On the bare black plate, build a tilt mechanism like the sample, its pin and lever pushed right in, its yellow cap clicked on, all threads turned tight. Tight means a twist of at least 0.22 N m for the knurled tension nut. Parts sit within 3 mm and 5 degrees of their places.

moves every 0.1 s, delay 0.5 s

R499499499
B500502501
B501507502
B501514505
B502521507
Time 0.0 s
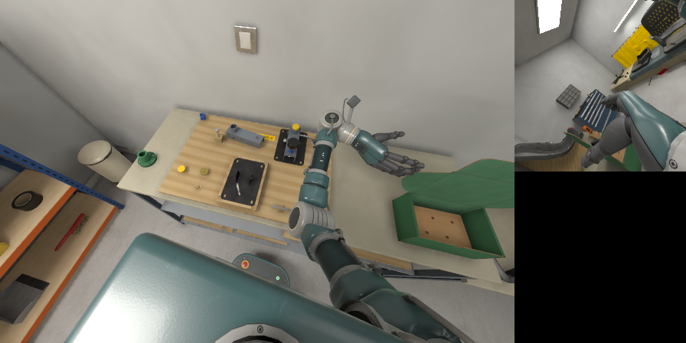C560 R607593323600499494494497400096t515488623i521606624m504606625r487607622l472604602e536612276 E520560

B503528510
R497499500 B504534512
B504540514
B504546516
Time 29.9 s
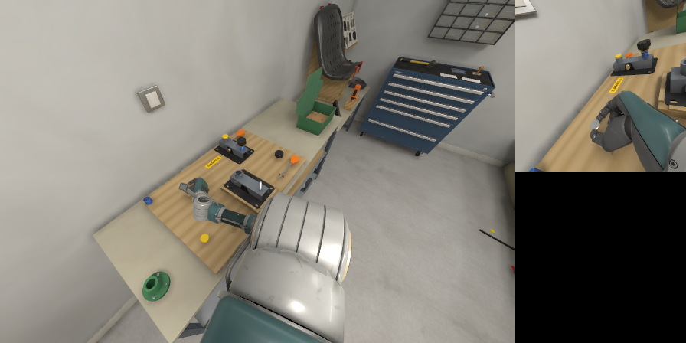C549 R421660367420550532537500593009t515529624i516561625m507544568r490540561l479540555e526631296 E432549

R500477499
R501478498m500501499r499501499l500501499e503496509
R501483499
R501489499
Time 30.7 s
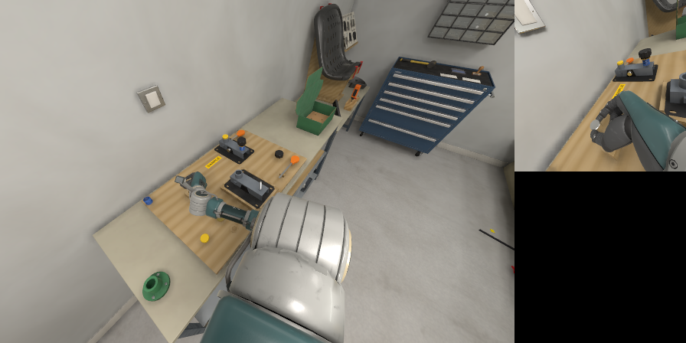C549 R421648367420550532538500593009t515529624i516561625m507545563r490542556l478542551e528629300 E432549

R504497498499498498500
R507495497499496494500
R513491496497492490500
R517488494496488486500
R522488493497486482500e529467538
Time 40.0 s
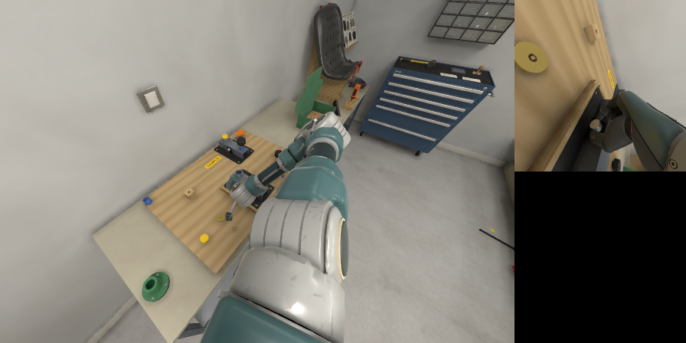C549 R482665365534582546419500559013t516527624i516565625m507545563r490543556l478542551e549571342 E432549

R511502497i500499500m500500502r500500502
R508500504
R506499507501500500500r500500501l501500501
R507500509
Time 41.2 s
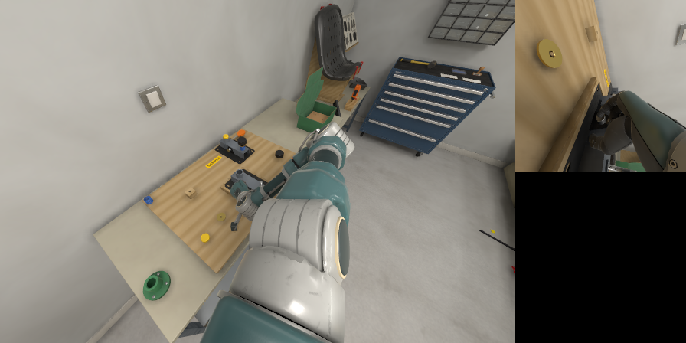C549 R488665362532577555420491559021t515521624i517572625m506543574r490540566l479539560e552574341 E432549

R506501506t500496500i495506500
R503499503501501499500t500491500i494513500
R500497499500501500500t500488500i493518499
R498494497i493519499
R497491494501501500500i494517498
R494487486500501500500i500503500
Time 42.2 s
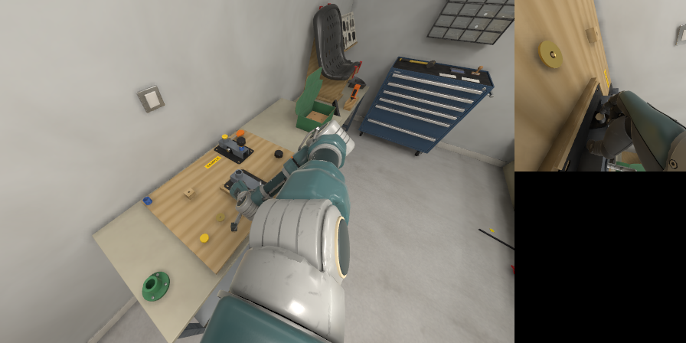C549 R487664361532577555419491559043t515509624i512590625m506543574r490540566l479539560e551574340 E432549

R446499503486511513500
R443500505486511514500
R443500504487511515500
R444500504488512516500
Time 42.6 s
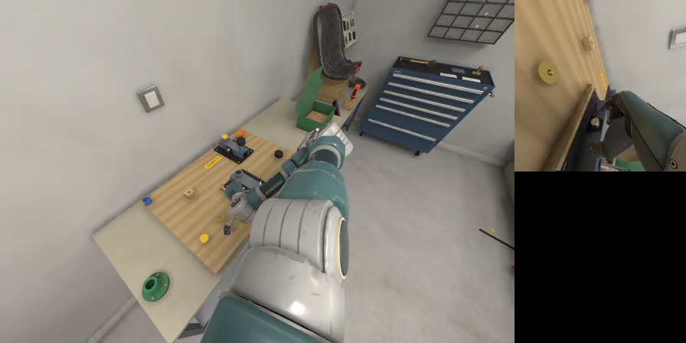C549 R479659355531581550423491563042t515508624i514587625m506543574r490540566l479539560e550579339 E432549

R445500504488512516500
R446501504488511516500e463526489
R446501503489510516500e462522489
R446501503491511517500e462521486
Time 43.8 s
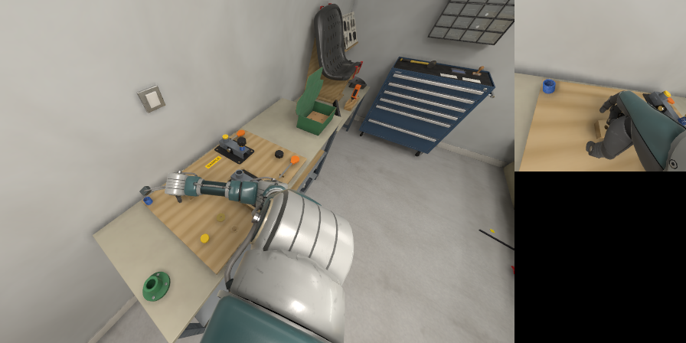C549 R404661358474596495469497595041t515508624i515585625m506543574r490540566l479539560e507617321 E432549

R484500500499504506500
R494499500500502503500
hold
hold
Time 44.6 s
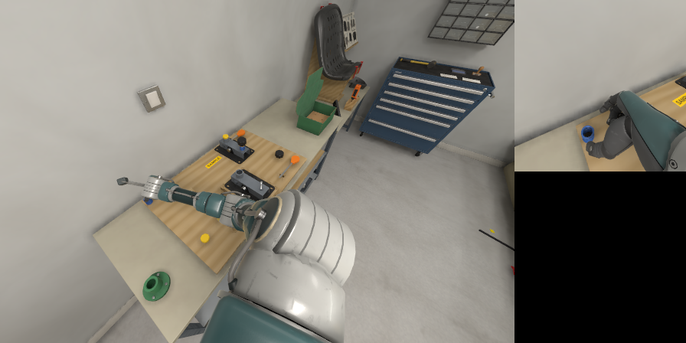C549 R377661359445583492487500599041t515508624i515585625m506543574r490540566l479539560e488619312 E432549

R495512494500499500500t500505500i500495500
R494515494t500504500i500495500
R493516495t500503500i500495500
R493515497501500501500t500503500i500495500
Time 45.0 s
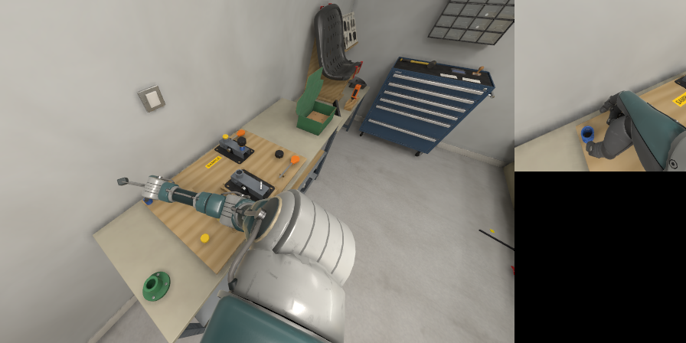C549 R377662359445583493487500599039t515509624i515584625m506543574r490540566l479539560e487619311 E432549

R495512498t500504500i500495500
R498508498500500500500t500504500i500496500
Rt500504500i500496500
R501500498t500504500i500496500
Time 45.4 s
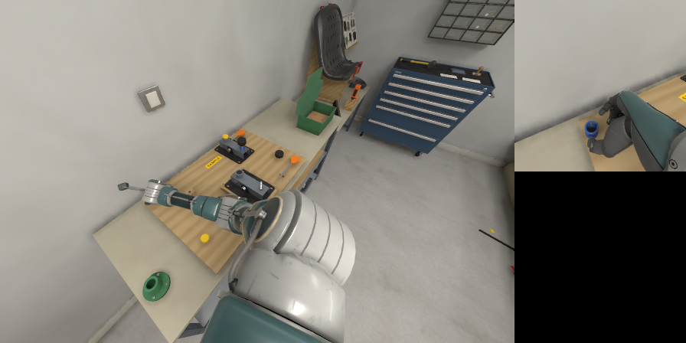C549 R374669357445583492486500599030t515515624i515576625m506543574r490540566l479539560e484619309 E432549

Rt500504500i500496500
Rt500504500i500496500
R500499499t500504500i500496500
Rt500504500i500495500
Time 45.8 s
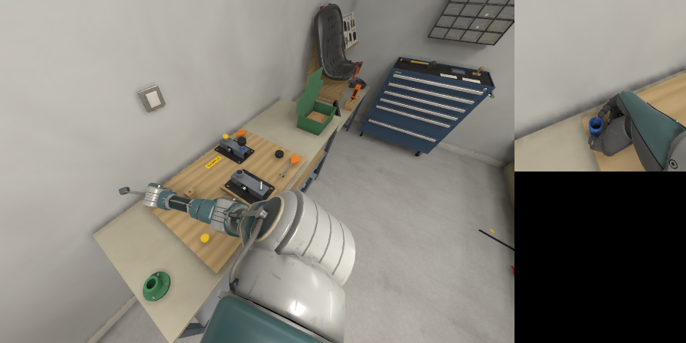C549 R373673357445583492486500599022t515520624i515571625m506543574r490540566l479539560e481618307 E432549

Rt500501500i500499500
Rt500505499i500495498m500500499r500500499l500500499
Rt501509498i501491497m500500497r500500497l501500497
Rt501511497i502489497
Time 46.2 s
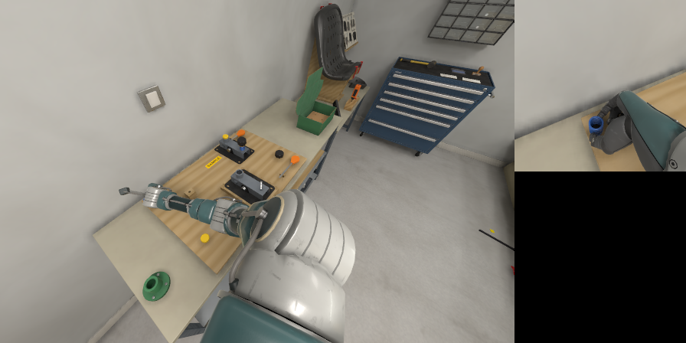C549 R373673357445583492486500599016t515524624i515567626m506543574r490540566l479539560e481618307 E432549

Rt501511497m500500497r500500497l501501497
Rm500500497r500500497l501500497
Ri501489497m500500497r500500497l500500498
R501498499m500500497r500500497l500500498
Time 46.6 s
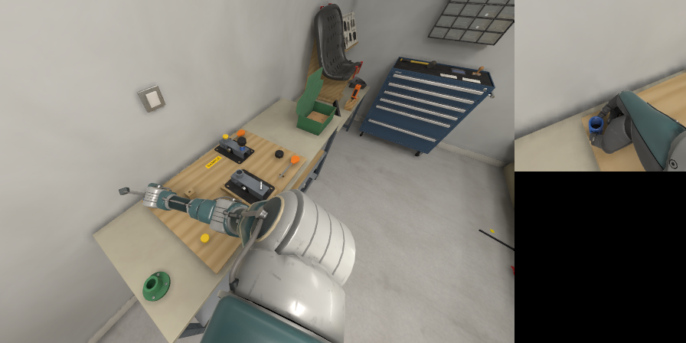C549 R373673357445583492486500599015t515525624i515566625m506544573r490540565l479539558e481618307 E432549

R501496499
R501493499m500500497r500501497l500501498
R501488499
R501484499m500500497l500501498
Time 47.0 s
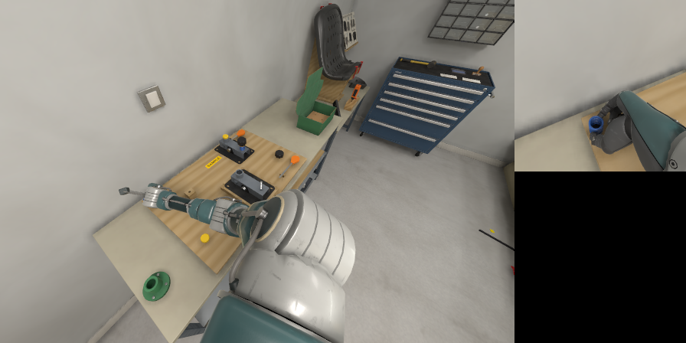C549 R373673357445583492486500599014t515525624i516566625m506544569r490540561l479539555e481618307 E432549

R501481499m500501498r499501499
R500482499
R500486499
R500491498m500501499r500502499l500501499
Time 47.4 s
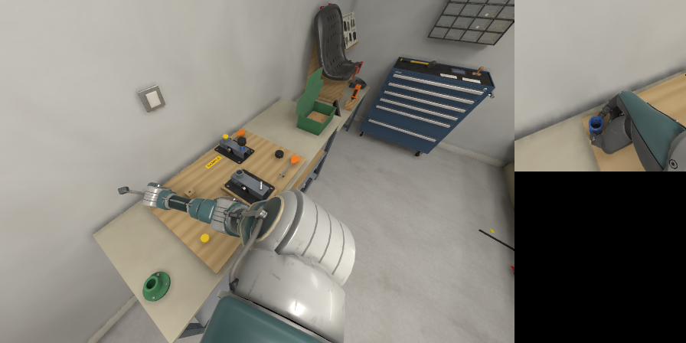C549 R373669357445583492486500599014t515525624i516566625m506544565r490541557l479540552e482618308 E432549

R501495498
hold
hold
hold
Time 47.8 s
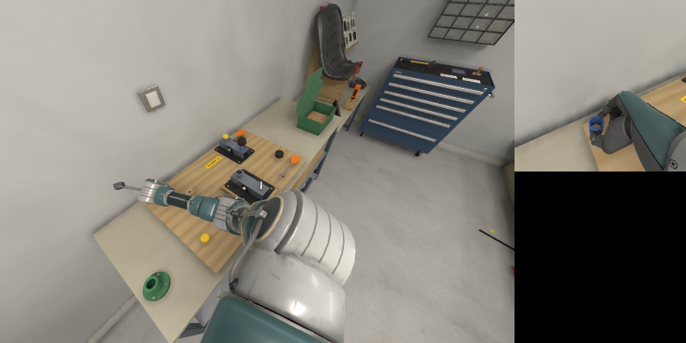C549 R373664357445583492486500599015t515525624i516566625m506545564r490542557l478541551e483618309 E432549

R508498499500501500500
R517496500500502500500
R531493501500503500500e530507506
R543490501501504501500e541509508
R551489501501505500500e547509506
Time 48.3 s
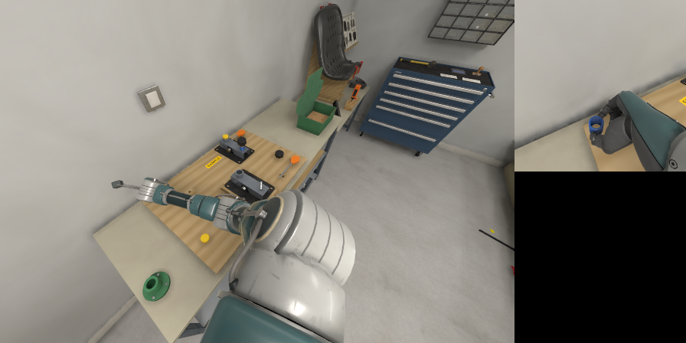C549 R373663357445583492486500599015t515525624i516566625m506545563r490543556l478542550e483618309 E432549

R554489501500506500500e548507504
R554488502500506500500e548504503
R554489502500506500500e548501502
R554488502500506500500e548498501
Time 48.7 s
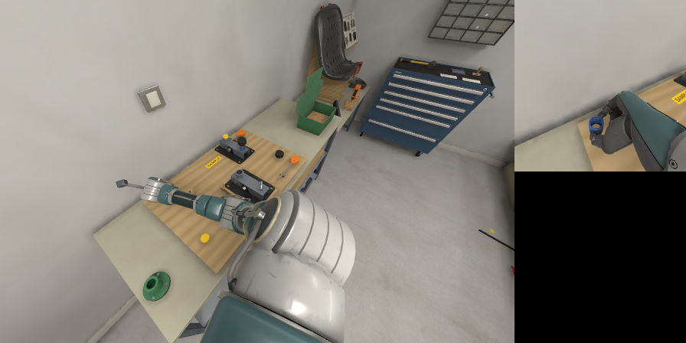C549 R382661358444583494489500599015t515525624i516566625m506545563r490543556l478542550e496622311 E432549

R555488502500506500500e548496500
R555489502500506500500e548493499
R554489501500506500500e547491497
R554489502500506500500e546488495
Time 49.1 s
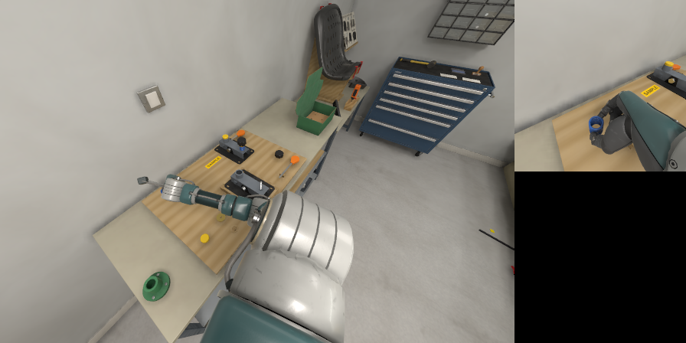C549 R404656359444583499498499600015t515525624i516566625m506545563r490543556l478542550e516624312 E432549

R554489502501506500500e546486492
R554489502501506500500e545485489
R554489502500506500500e544484486
R554489502500506500500e543482484
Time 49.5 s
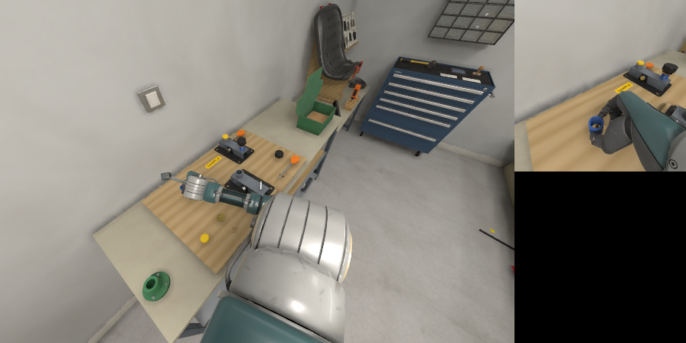C549 R427652360444583504507499600015t515525624i516566625m506545563r490543556l478542550e536621311 E432549

R554489502500507500500e541481480
R554489502500506500500e539480477
R554489502500506500500e537479474
R553489502501506500500e534478472
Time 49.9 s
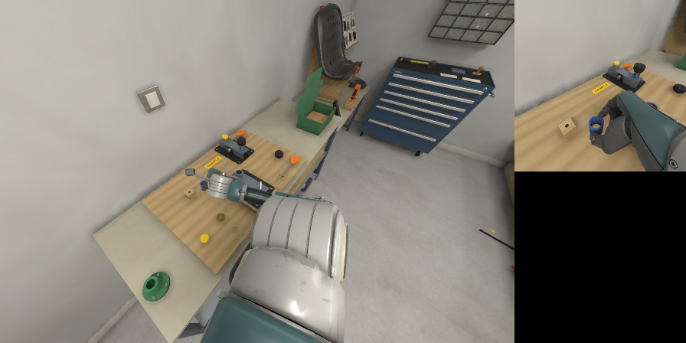C549 R450647362444582510516499599015t515525624i516566625m506545563r490543556l478542550e555615306 E432549

R553489502501506499500e532477471
R553490502500506499500e525484465
R550491502500506500500e515496457
R540495502501505500500e505505459
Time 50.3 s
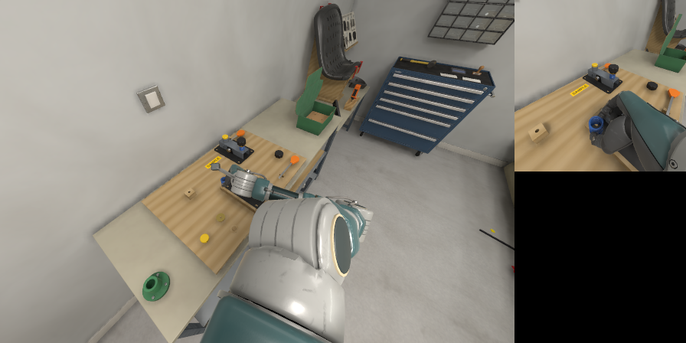C549 R476642364445582515526499597015t515525624i516566625m506545563r490543556l478542550e572607297 E432549

R529501501501504500500e499508470
R515506501e495510482
R504507500e493510490
R498505500e494507497
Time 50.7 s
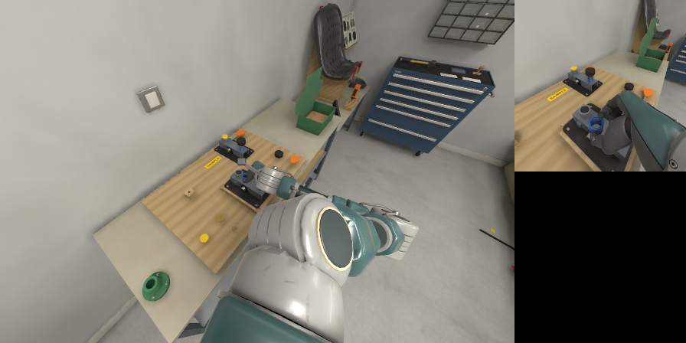C549 R496638365447583520533499594015t515525624i516566625m506545563r490543556l478542550e583600281 E432549

hold
hold
hold
hold
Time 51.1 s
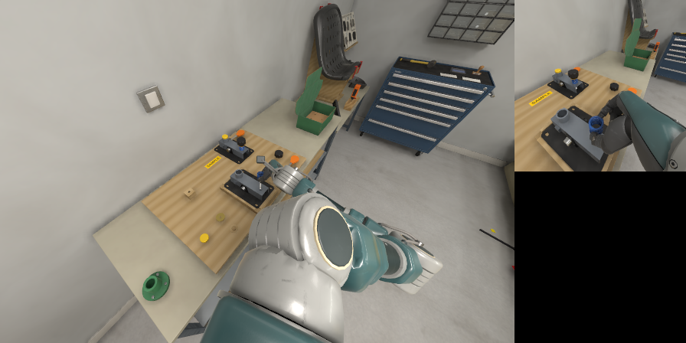C549 R507639366448582522537498593015t515525624i516566625m506545563r490543556l478542550e581604272 E432549

hold
hold
R497500499
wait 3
R499503499499500500500
R499507498498500499500
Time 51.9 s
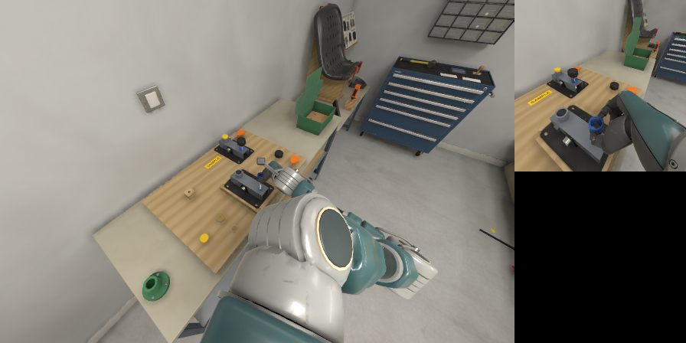C549 R507640366448582523537498593015t515525624i516566625m506545563r490543556l478542550e581605271 E432549

R499516498
R499523498499500500500
R499525498
R499523499
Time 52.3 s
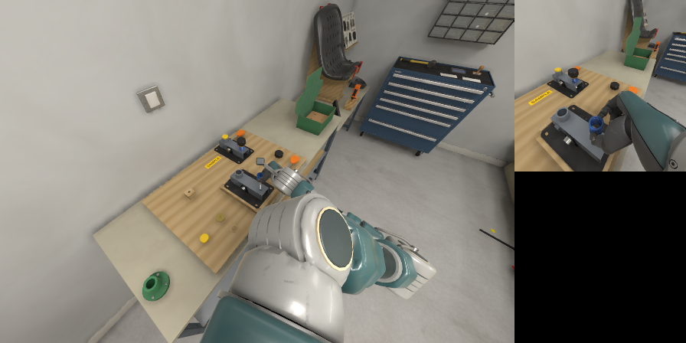C549 R507641366448582522537499593015t515525624i516566625m506545563r490543556l478542550e580605271 E432549

R499517499
R500511500e498502500
Re500500502
R499501499
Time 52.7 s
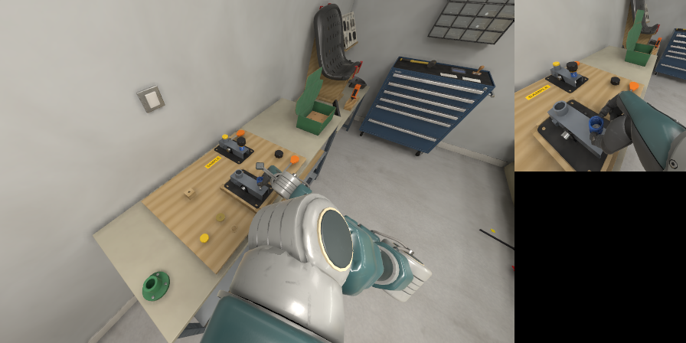C549 R506650365448583520537501593015t515525624i516566625m506545563r490543556l478542550e578608269 E432549

hold
hold
hold
R500501500501500499500
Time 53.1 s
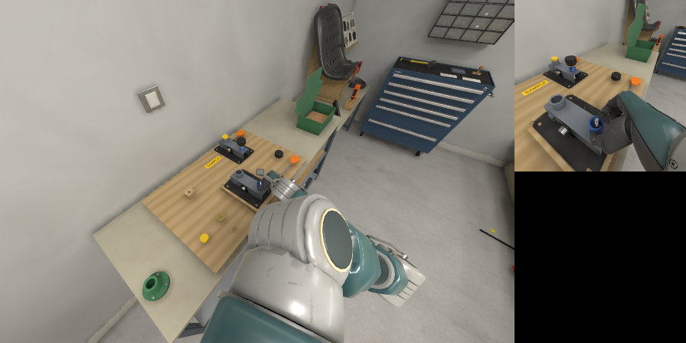C549 R507655365448583520537500593015t515525624i516566625m506545563r490543556l478542550e577610268 E432549

R500502500
R500504499
R499505499
R499504499
R499502499
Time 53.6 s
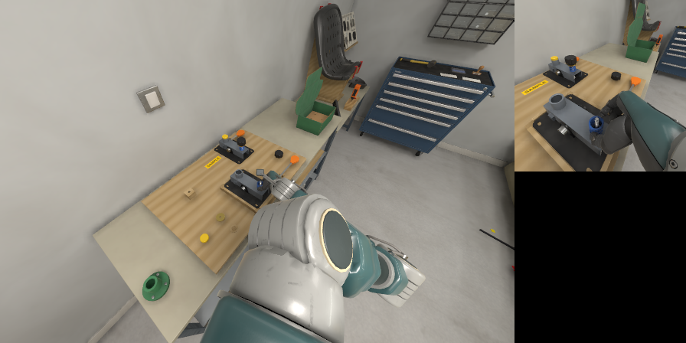C549 R507655365448583521537500593015t515525624i516566625m506545563r490543556l478542550e577610268 E432549

hold
hold
hold
hold
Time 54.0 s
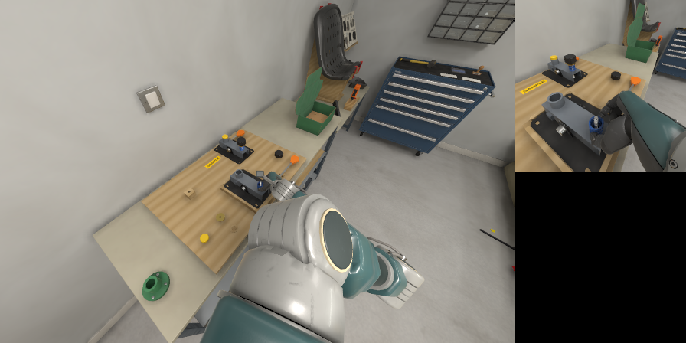C549 R507657365448583521537499593015t515525624i516566625m506545563r490543556l478542550e576611267 E432549

R499501500
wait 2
Rt499510498
Rt499508498i501492498
R499499499t500503500i500497500
Rt500499500i500501500
Rt500499500i500501500
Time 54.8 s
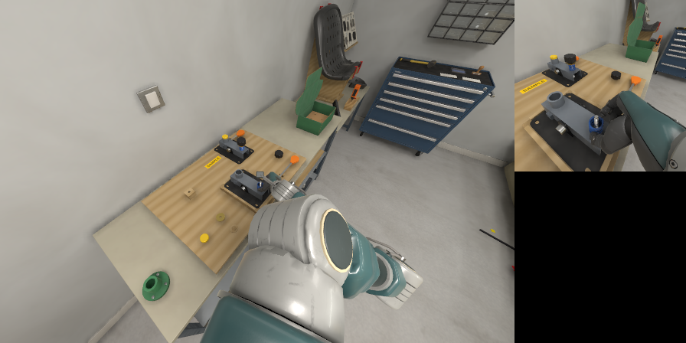C549 R507657365448583521537499593015t516525624i516566625m506545563r490543556l478542550e576611268 E432549

R499498500t500498500i500502500
R500490501t500498500i500502500
R501480503t500494500i500506500m500499502r500499501l500499501e509490510
R502469504t500489500i500512500m500499505r500499502l501497503e513484514
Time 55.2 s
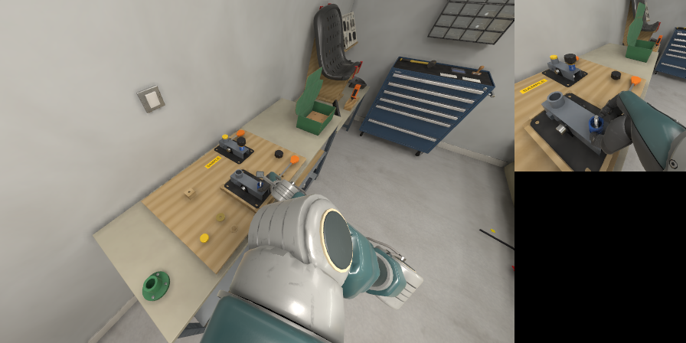C549 R507657365449583521537499593017t515524624i515567625m506545563r490543556l478542550e576611268 E432549

R503463505t500485500i500516500m500500506r500498506l500499504e513483515
R501469503t500486500i500516500m500500506r500499504l500499503e510486512
R499479501m500500505r500499506l501500505
R499490499m500499505r500499505
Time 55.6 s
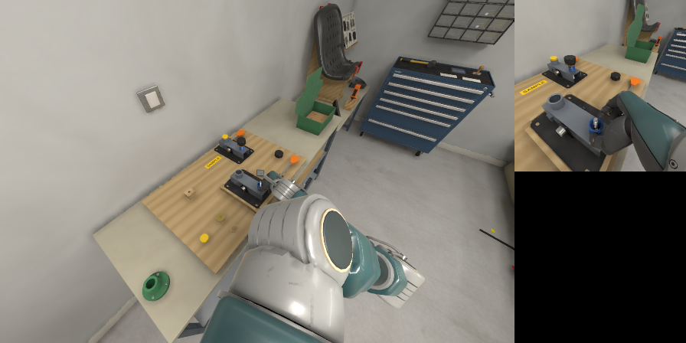C549 R507653366449583521537499593022t515521624i515570625m506545563r490543556l478541551e578609269 E432549

R499497499r500499503l501500504
Rr500500502l500500502
hold
B500499499
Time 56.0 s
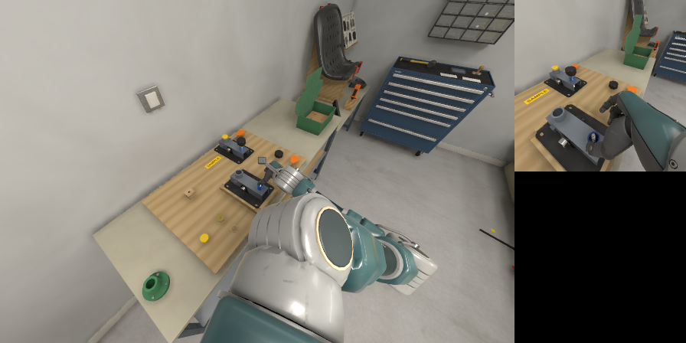C549 R508640368449583521537499593047t515505624i515589625m506544571r490541562l478539556e582603273 E432549

B497495496
B492486489
B486476480
B480468472
B476462466
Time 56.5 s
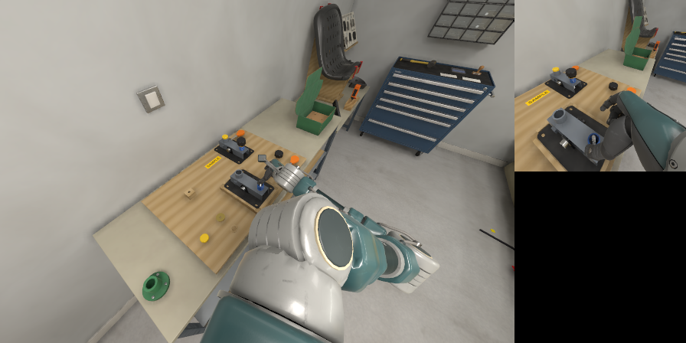C549 R508640367449583521537499593049t515503624i515590625m506544574r490540566l479539559e582603273 E432549

B473457462
B472455460
B472455461
B473457463
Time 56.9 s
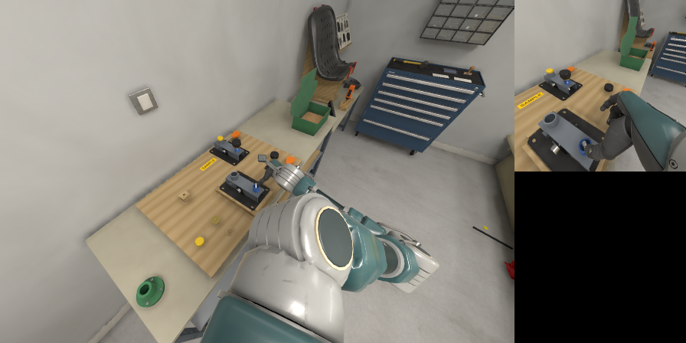C549 R509640368449583521537499593049t515503624i515590625m506544574r490540566l479539559e586603275 E432549

B476461466
B480468471
B485476478
B490484486
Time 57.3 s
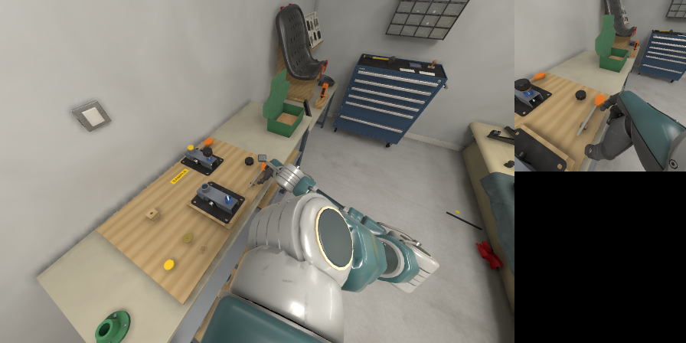C549 R509640368449583521537499593049t515503624i515590625m506544574r490540566l479539559e585603274 E432549

hold
hold
hold
hold
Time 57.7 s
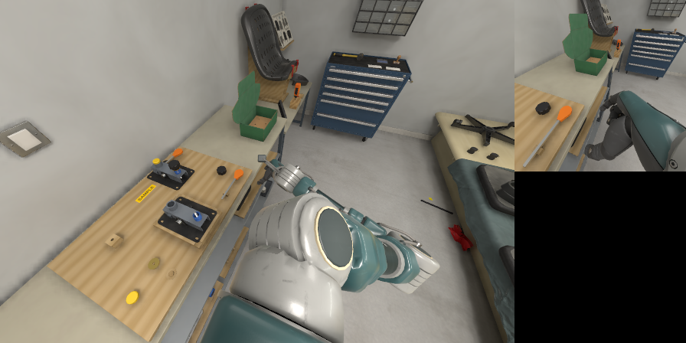C549 R508640367448583521537500593049t515503624i515590625m506544574r490540566l479539559e581603272 E432549

R501500501
hold
hold
hold
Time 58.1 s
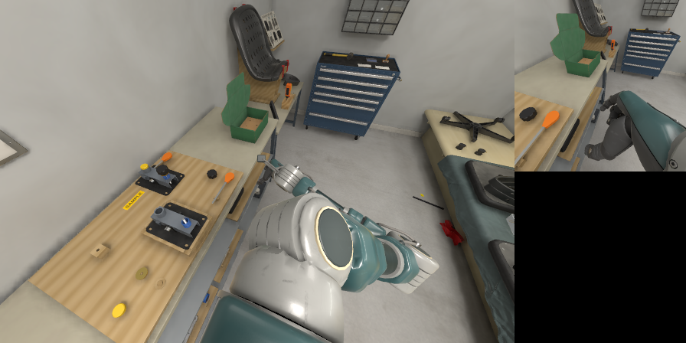C549 R508639367449583521537499593049t515503624i515590625m506544574r490540566l479539559e581603273 E432549

hold
R493500495500499500500
R485500489500497500500
R473501480500493499500
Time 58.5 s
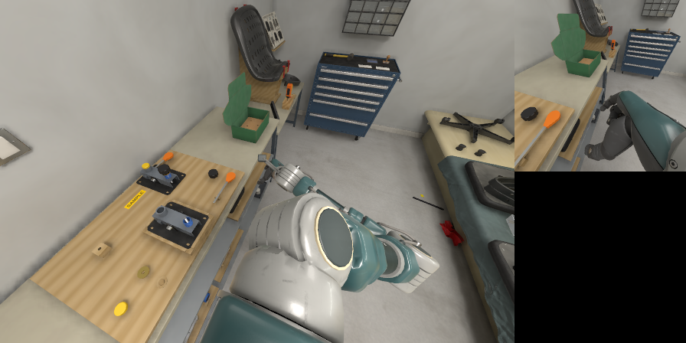C549 R508639368448583521537499593049t515503624i515590625m506544574r490540566l479539559e582603273 E432549

R464501472500491499500
R458501468500489499500e493508505
R455501466500489499500e491509508
R454501465500488499500e488512510
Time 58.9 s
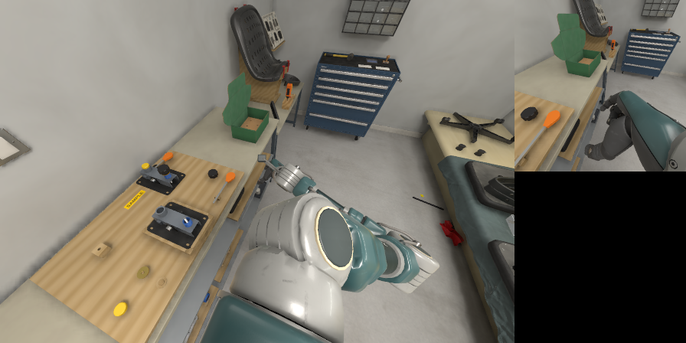C549 R507639366448583521536499593049t515503624i515590625m506544574r490540566l479539559e581604273 E432549

R454500465500488499500e485514511
R454500465500488498500e483515513
R454500465500489499500e480516514
R454500465500489499500
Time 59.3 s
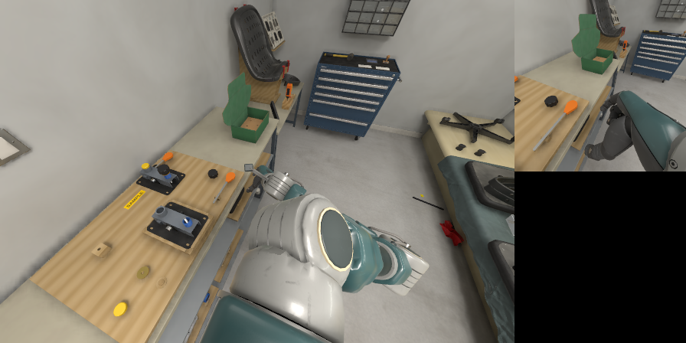C549 R492640355447584514523499597049t515503624i515590625m506544574r490540566l479539559e578608274 E432549

R455500465500488499500
R455500466500488499500
R455500466500488499500
R455500465500488499500e465518512
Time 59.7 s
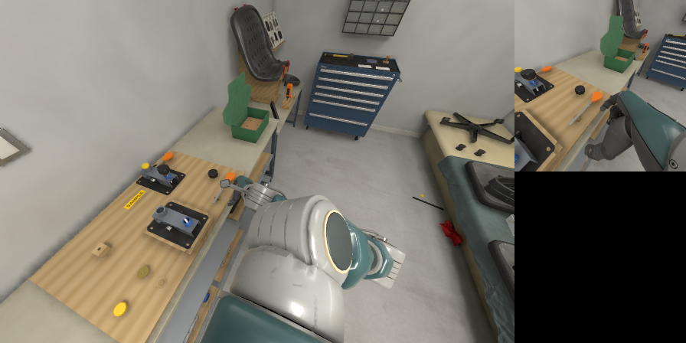C549 R472640340447585505506498600049t515503624i515590625m506544574r490540566l479539559e570615279 E432549

R455500465500489499500e463516511
R455500465500489499500e460516508
R455501465500488499500e459515505
R456503466500488499500e460512502
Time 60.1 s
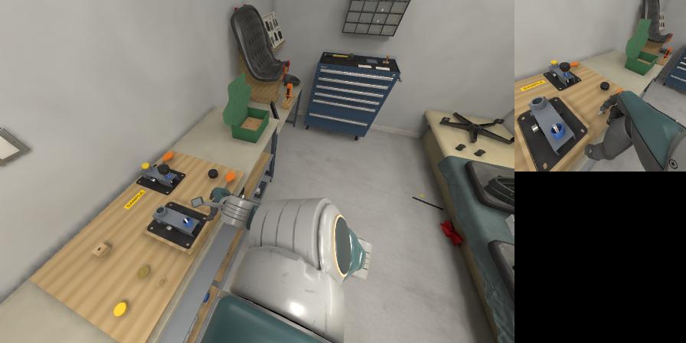C549 R453640325448586497490498599049t515503624i515590625m506544574r490540566l479539559e557624283 E432549

R458507467500489499500e463509500
R461515469500489500500
R464523472501488500500
R468531474501488499500
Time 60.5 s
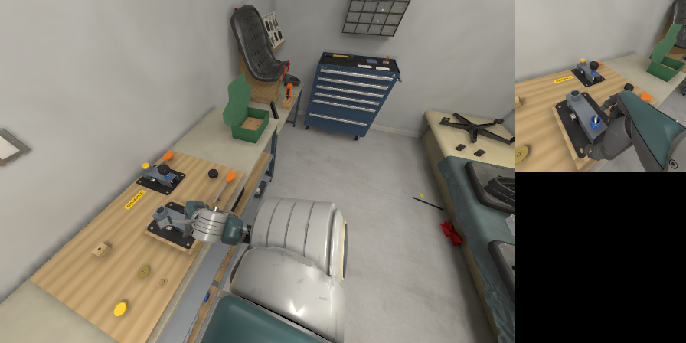C549 R434640310451587489473497596049t515503624i515590625m506544574r490540566l479539559e540631286 E432549

R471537476501489499500
R475537480500490500500
R479533483500491500500e489501503
R486524488500494500500e491500504
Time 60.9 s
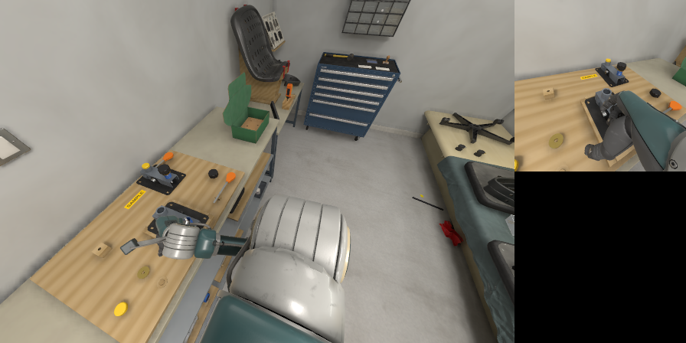C549 R415646295456587481455497589049t515503624i515590625m506544574r490540566l479539559e527634286 E432549

R492514493500497500500
R497506496
R500501498500499501500
hold
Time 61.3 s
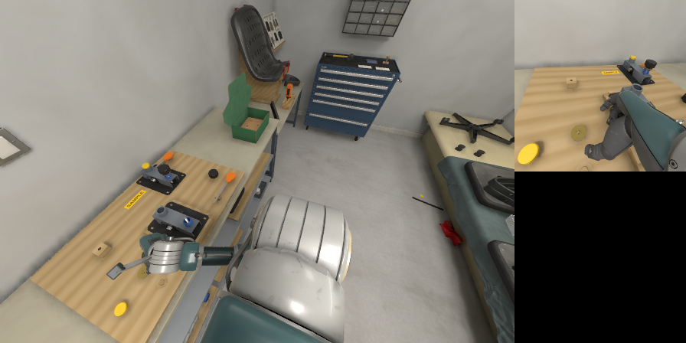C549 R405660287460588475443497582049t515503624i515590625m506544574r490540566l479539559e520635285 E432549

R501500500500500500500
hold
hold
hold
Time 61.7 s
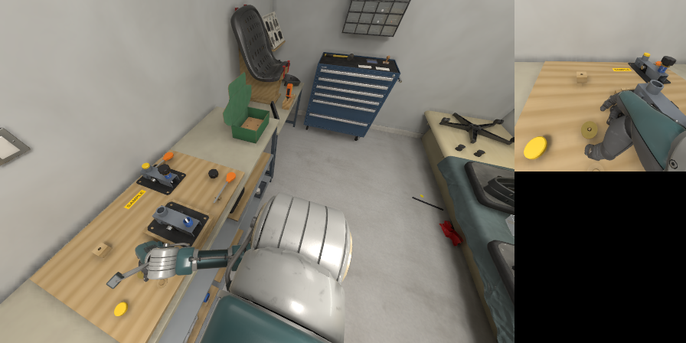C549 R401665284461588474439497579049t515503624i515590625m506544574r490540566l479539559e519635285 E432549

hold
hold
R501499498
hold
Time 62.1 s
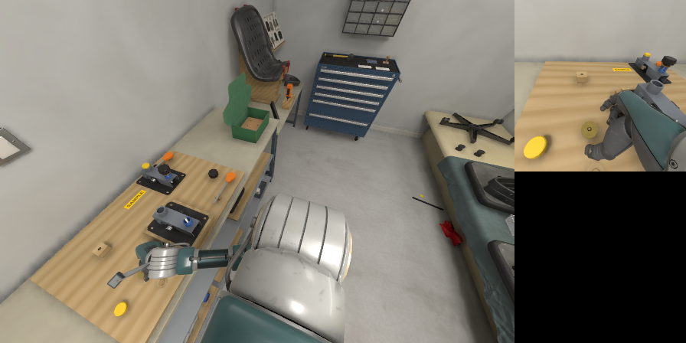C549 R402665284461588473439497579049t515503624i515590625m506544574r490540566l479539559e519635286 E432549

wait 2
R499503498t500506500i500495500
R497507497
R496511496t500506500i500495500
R495514496t500505500i500495500
R495516496t500505500i500495500
R495515497i500495500
R497511497t500504500i500495500e497500502
